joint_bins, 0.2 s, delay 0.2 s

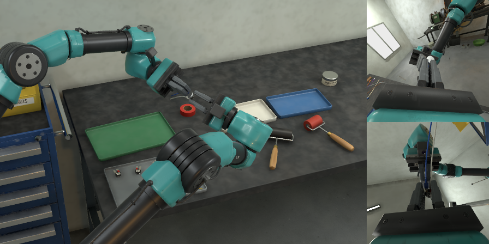R joints 5 49 82 -102 -101 3, 715 -114 355, -20 93 30, -69 9 -71, 17. L joints -14 50 58 71 78 44, 709 -74 375, -13 -99 -3, -82 12 -56, 4. Camera -371 -920 1291, 63 49 -60, 62 -78 1

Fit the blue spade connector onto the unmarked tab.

128 128 128 128 128 128 0 128 128 128 128 128 128 50
